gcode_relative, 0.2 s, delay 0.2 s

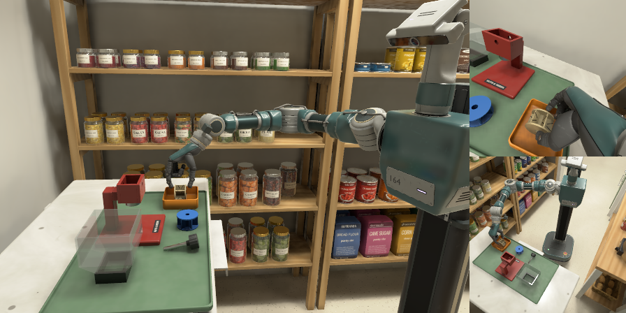R 566 -434 71, 10 33 -94, 96 -27 0, 27, tips 15 17 125, 15 76 126, 6 43 74, -10 40 66, -21 39 59. Base. Camera 776 532 470, -36 -88 -30, -93 38 2

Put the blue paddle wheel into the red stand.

G91 G1 X-3.9 Y14.9 Z17.6 A1.7 B-1.8 C-6.4 S27.1
